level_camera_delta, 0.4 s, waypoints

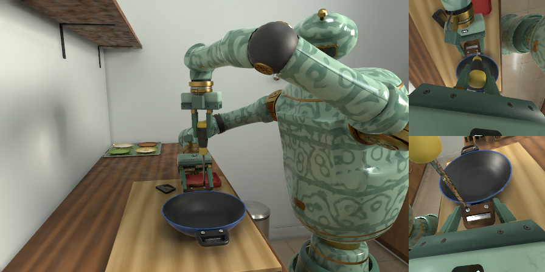R -23 314 786, 13 57 -81, -99 1 -16, 71. L -7 144 779, 2 100 2, 96 -1 -26, 29. Base. Camera 384, 0 19 98, 100 1 0

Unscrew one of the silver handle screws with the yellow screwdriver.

R500500500500500500490 L497501503502606502471 B500500500
